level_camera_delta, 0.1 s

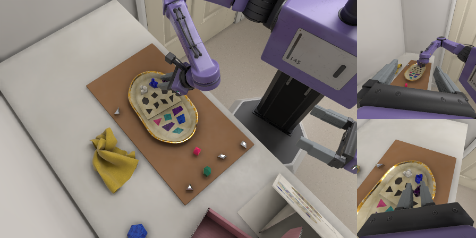R -41 847 534, -61 72 32, 34 -13 93, 22. L 302 591 260, -84 7 54, 54 18 82, 94. Camera 928, 1 91 42, 100 -1 0

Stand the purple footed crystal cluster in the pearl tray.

R496521502500500500493 L500500500
